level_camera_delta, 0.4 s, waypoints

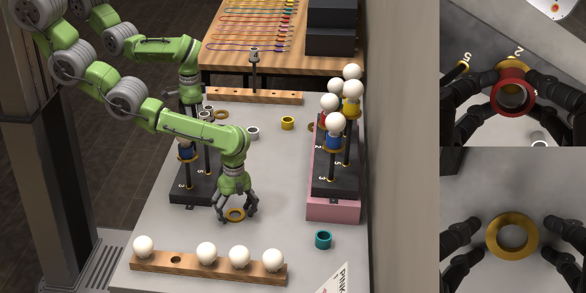R 1 1107 1303, 0 100 0, 94 0 33, 63, tips 19 -40 147, 18 39 146, -18 39 146, -18 -40 146. L -125 961 1568, -1 100 0, -33 0 94, 24, tips 19 20 146, 18 -21 145, -18 -20 145, -18 20 146. Base. Camera 1121, -2 56 83, 100 4 0

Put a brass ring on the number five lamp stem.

R499504500500500500499t500501499i500501500m500501500r500501501 L500508500500500500485t500492497i500513496m500513496r500487496 B500500500
